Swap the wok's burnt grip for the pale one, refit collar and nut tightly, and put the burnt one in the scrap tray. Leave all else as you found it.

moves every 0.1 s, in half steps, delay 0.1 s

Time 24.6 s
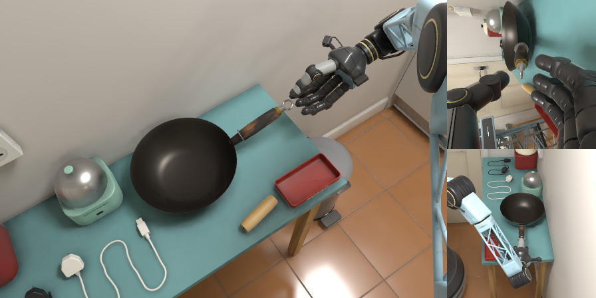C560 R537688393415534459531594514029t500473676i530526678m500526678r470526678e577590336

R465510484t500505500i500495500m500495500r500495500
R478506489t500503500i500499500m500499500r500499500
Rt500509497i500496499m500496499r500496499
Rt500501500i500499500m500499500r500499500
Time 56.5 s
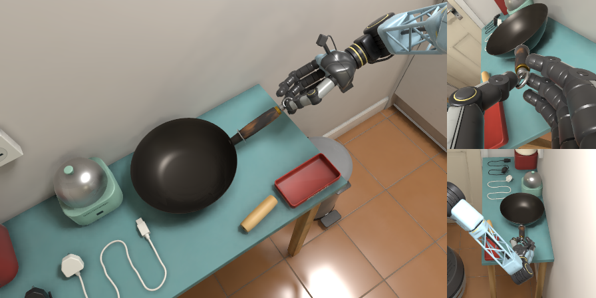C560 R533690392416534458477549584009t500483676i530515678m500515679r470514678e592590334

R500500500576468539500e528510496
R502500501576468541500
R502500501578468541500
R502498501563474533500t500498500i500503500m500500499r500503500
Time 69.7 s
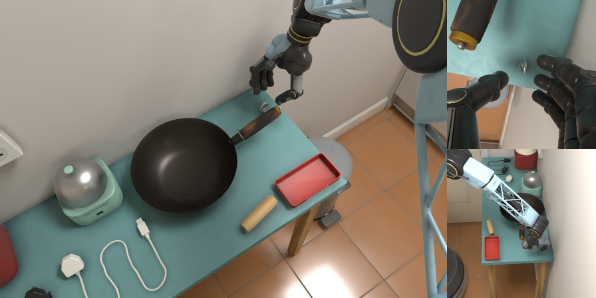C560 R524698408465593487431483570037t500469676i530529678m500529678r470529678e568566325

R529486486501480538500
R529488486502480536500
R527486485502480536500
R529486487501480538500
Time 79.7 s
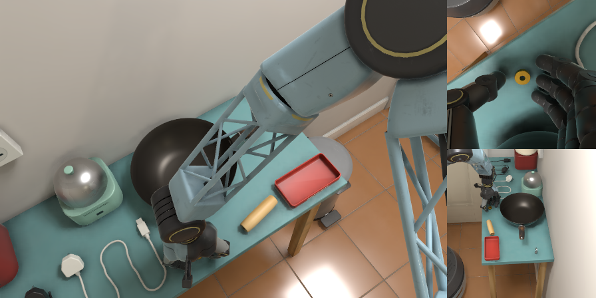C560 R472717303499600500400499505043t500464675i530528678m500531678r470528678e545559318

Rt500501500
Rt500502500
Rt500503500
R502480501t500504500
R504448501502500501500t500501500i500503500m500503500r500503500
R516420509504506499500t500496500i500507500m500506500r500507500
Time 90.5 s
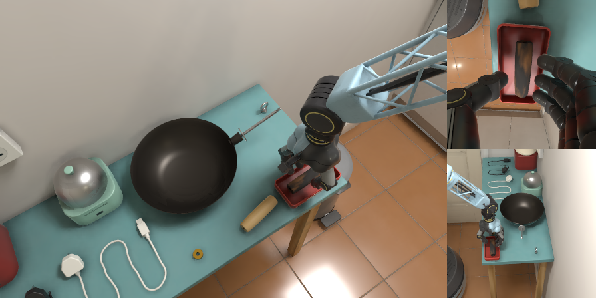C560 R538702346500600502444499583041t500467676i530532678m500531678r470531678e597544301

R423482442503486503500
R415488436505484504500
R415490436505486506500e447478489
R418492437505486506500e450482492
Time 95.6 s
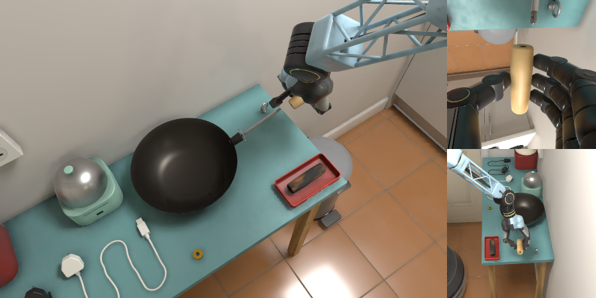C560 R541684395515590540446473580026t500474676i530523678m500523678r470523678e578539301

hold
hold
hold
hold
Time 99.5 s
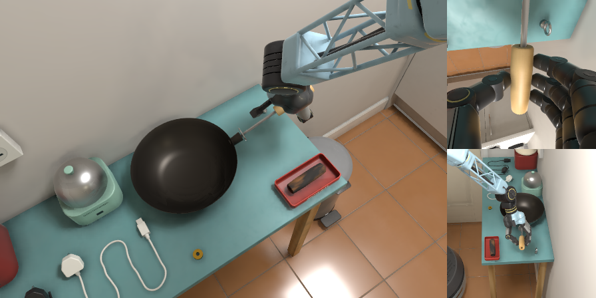C560 R533687391516589542448472580026t500474676i530523679m500523678r470523678e571540302

hold
hold
hold
R498500499
R494502498
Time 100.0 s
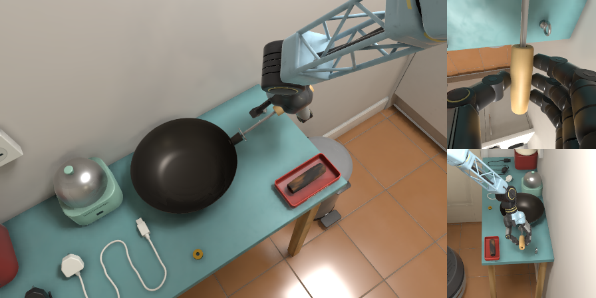C560 R533687391517589542447472580026t500474676i530523678m500523678r470523678e571540302

R493502496
hold
hold
hold
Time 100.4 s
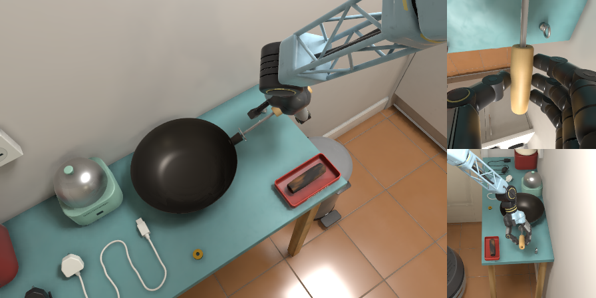C560 R532688391517589542448472580026t500474676i530523678m500523678r470523678e570540303

R478508489t500512497r500493498
R459516478499500502500t500510497i500494498m500495498r500494498
R446522472t500508497i500495498r500495498
R446522470t500507498m500496499
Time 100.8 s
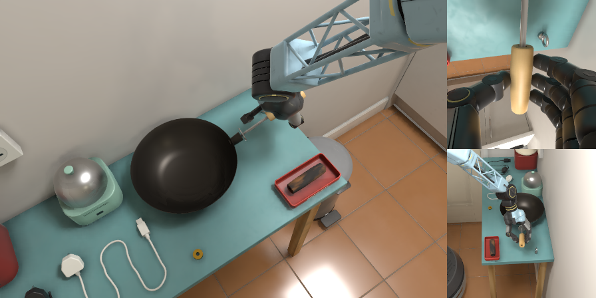C560 R526690388516589542448472580026t500474676i530523678m500523678r470523678e568541303

R446522470i500496499m500497499r500496499
R448520472t500506498e473514513
R459516478i500497499r500497499
R471512483498500501500
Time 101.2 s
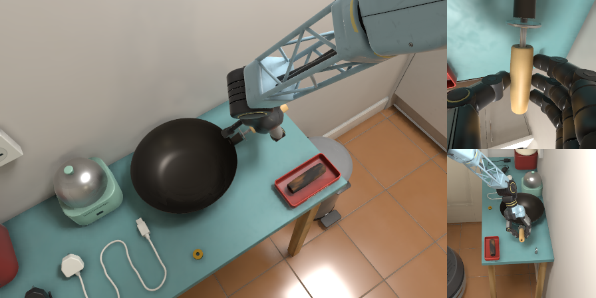C560 R515695382516589542448472580027t500473676i530523678m500523678r470523678e560543306

R477508487m500498499
R481506488t500505499
hold
R497500497
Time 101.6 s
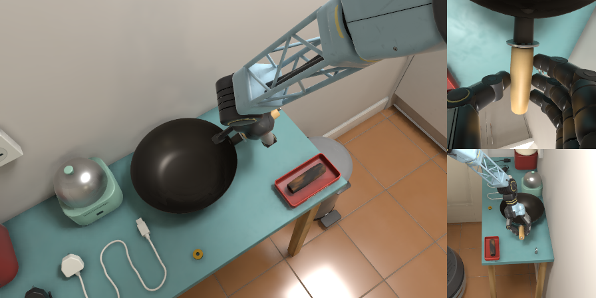C560 R511696380516590541448472581027t500473676i530523678m500524678r470524678e558544307

hold
hold
Rt500502500i500502501m500501501r500502501
Rt500487505i500522506m500514504r500520506
Rt500460507i500567499m500536507r500567499
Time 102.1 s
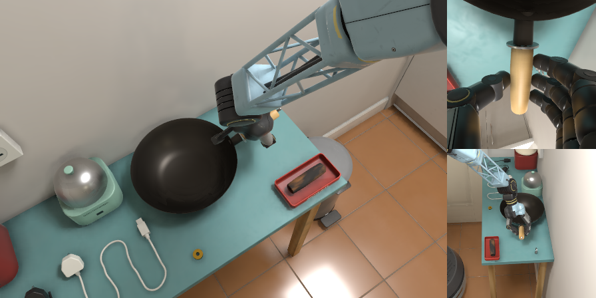C560 R511696380516590541448472581027t500473676i530524678m500524678r470524678e558544307

Rt500443502i500581488m500555503r500582489
Rt500448497i500569480m500547498r500571480
Rt500466493i500538483m500532494
Rt500482494i500520488m500518494r500516490
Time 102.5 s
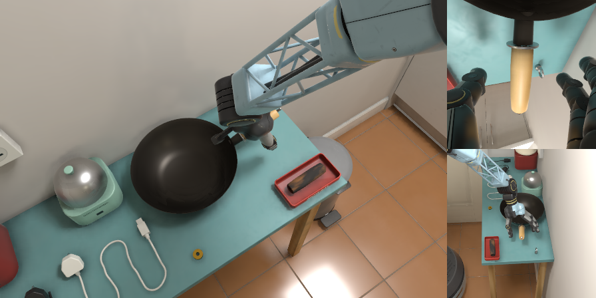C560 R511696380515590541448472581134t500420681i530606670m500577682r470607670e558544307

Rt500489496i500512491m500510497r500513490
Rt500493497i500509492r500510492
R498486493t500501499m500497500
R493458479t500507500m500492500
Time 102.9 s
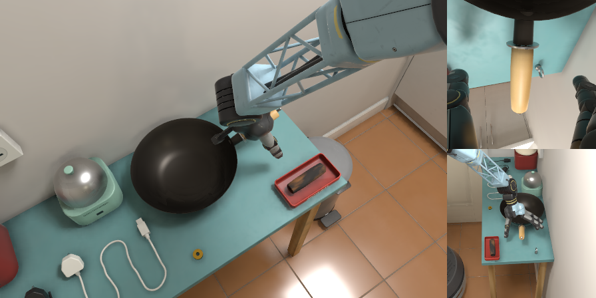C560 R511696380515590541448472581152t500407676i530622659m500591678r470622659e558544306

R488442469499492498500t500510500m500489500
R489448468496478493500t500510499m500490499
R488468476493466490500t500510499m500490499
R491482481491462487500t500508499m500490499
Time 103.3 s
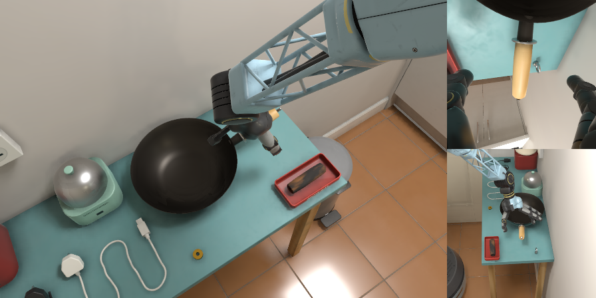C560 R509686374514590541439475575135t500418676i530624657m500577678r470624657e560537298

R491488481491462489500t500507500m500490500e520494495
R492490483491464489500t500507500m500489500e523498498
R492490483491464489500t500507500m500489500
R492492483493464490500t500508500m500488500
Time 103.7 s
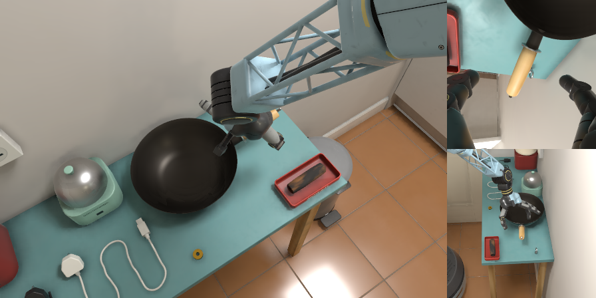C560 R507684370511591539419486557114t500427676i530625657m500565678r470624657e563535297

R490492483493462490500t500508499m500488500
R492490483491462489500t500508499m500488500
R492490483491464487500t500509500m500488497
R492490483491464489500t500509500m500488492
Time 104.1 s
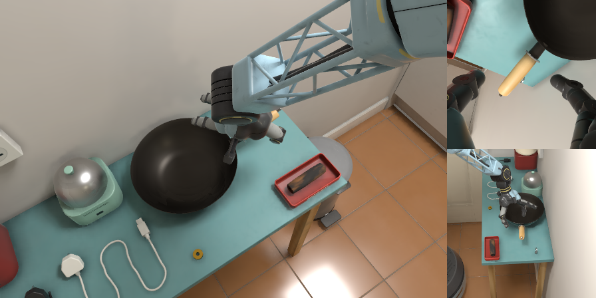C560 R505682366508593536406496533091t500436676i530625657m500551678r470624657e566535296

R492492483493464490500t500509500m500488487e522504504
R492492483493464490500t500510500m500489485
R492492483491462489500t500510500m500490489
R489492482491462489500t500510496m500492494
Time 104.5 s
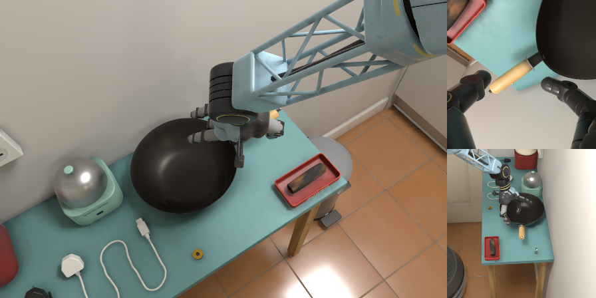C560 R503680363507594533400505506066t500445676i530625657m500535663r470624657e571535297

R492494483493464490500t500511491m500497499
R490494483493464490500t500511486m500497500
R491494481493462490500t500511485
R491494481493462490500t500510489e518508509
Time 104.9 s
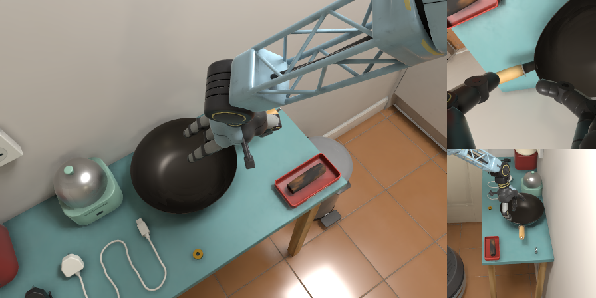C560 R501679359505596529403512478046t500460666i530625657m500529660r470624657e573536297

R491496481493462490500t500508495e520510510
R489496480492464491500t500497505i500498502m500496499r500498502e516510509
R489496480494464492500t500494504i500500501m500499500r500501500e514510508
R490496478494462492500t500498500
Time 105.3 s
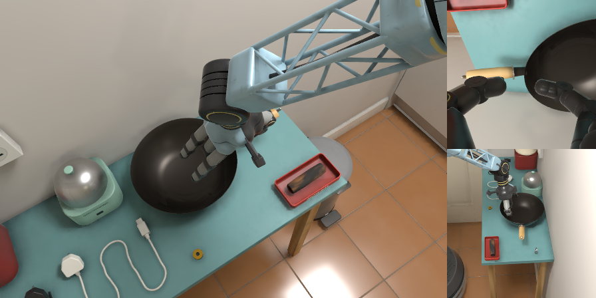C560 R499678355505597525414517452038t500466660i530624657m500527660r470624658e577538299

R490498478494462492500t500503496
R488500478494462492500t500505497m500501500
R488500478494462492500
R488500478494462492500t500503500
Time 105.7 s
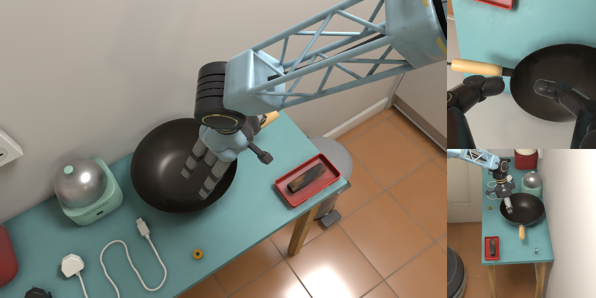C560 R497677351504597523429519432038t500466658i530624657m500527660r470624658e579539300

R490500476494462492500t500503500
R488502476493462494500e516518517
R486504475493462494500
R488504476493462494500
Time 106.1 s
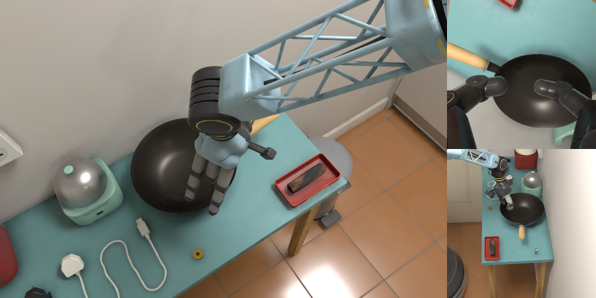C560 R494677346503598520452519414035t500469658i530624657m500528660r470624658e581541303

R487504473493460494500
R487504473493460496500
R487506473493462496500
R485506473495462496500e511522520
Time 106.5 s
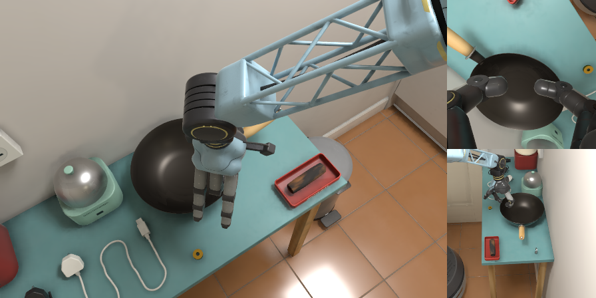C560 R491679340502599515483515403035t500469658i530624657m500528660r470624658e583546307

R486508471495462496500
R486510471495462496500
R486512471495462496500
R482512468493460496500
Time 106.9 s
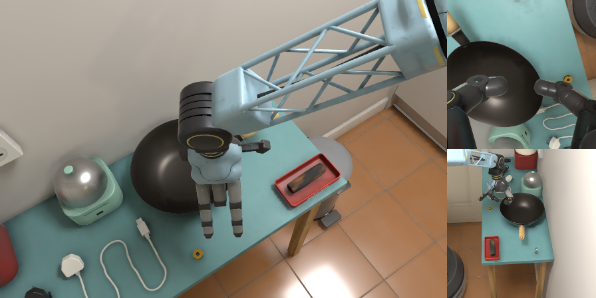C560 R489680334501599512508512401035t500469658i530624657m500528660r470624658e584549310

R483514466492460498500
R483516466494462498500e499530527
R483520464495462496500
R481522463495460496500
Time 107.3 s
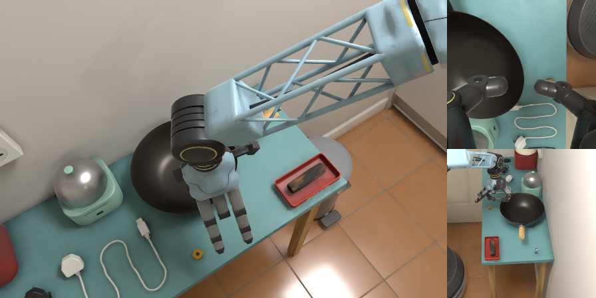C560 R485683327500600508536507407035t500469658i530624657m500528660r470624658e583554315

R479526458494460498500
R478532454494462498500
R475542449494462498500
R469554441496460501500e461546534
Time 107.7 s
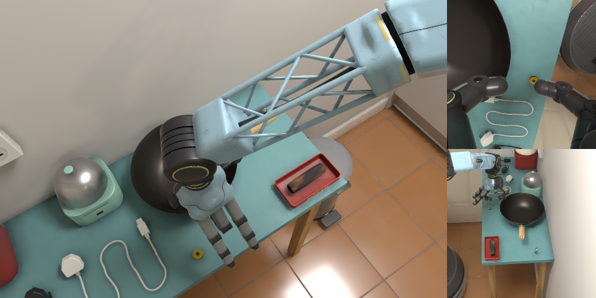C560 R480689318501600504564502423035t500469658i530624657m500528660r470624658e578562322

R468562437496462501500e456554537
R470564439496466501500
R475562451496474501500
R485560473498484501500
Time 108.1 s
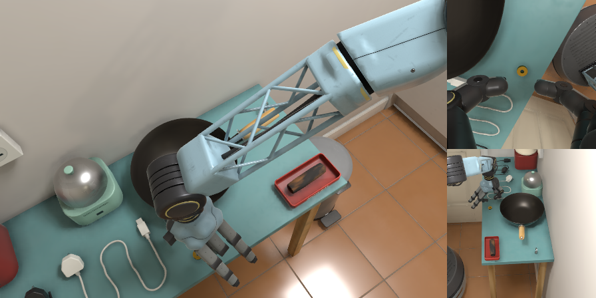C560 R474701306500600501580500440035t500469658i530624657m500528660r470624658e570571327

R497546489
R501522498
hold
hold
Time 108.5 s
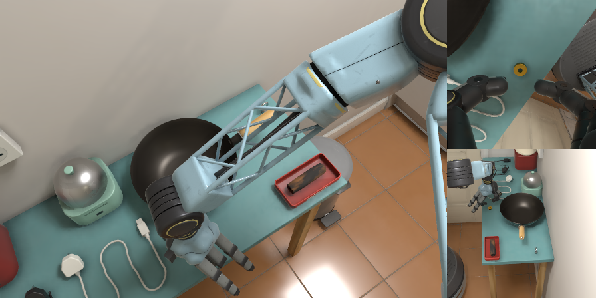C560 R472710303500600500584500446035t500469658i530624657m500528660r470624658e564576331

hold
R499522498e493520510
R499544498e485534516
R498552499e480536517
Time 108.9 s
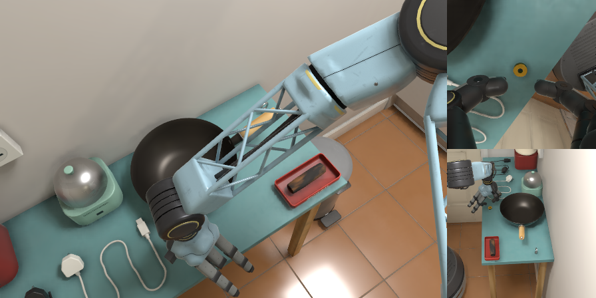C560 R472714302500600499584500446035t500469658i530624657m500528660r470624658e563580332

R498542499e484528512
R501524498
R500510500
hold
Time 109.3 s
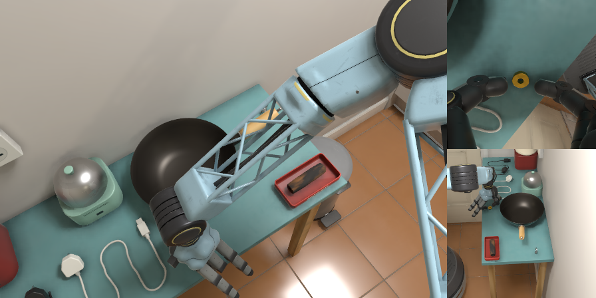C560 R472720302500600500584500446035t500469658i530624657m500528660r470624658e561584334

hold
hold
R502502501
R502506501
R500508500
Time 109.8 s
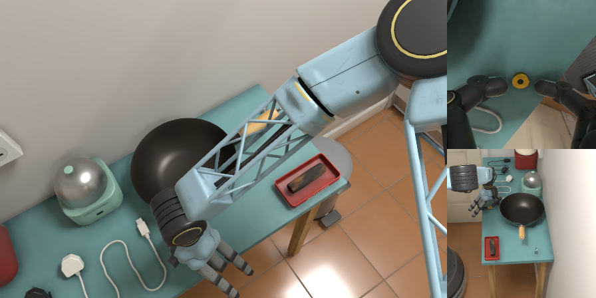C560 R472721302500600500584500446035t500469658i530624657m500528660r470624658e561584334

R498506499
R500506500
R500506500
R500506500
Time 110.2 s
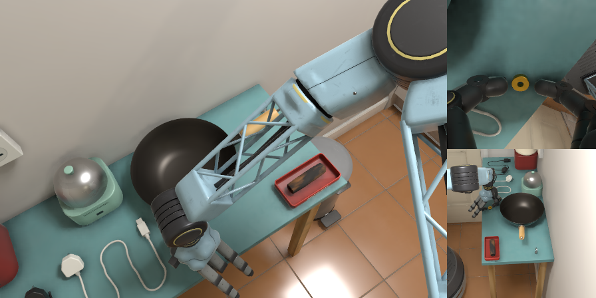C560 R472722302500600500584500446034t500470658i530624657m500528660r470624658e560585335

R500500500
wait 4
Rm500501501
Rt500501500m500499501
Rt500504500m500496501
Rt500505500m500495500
R500502500m500495500
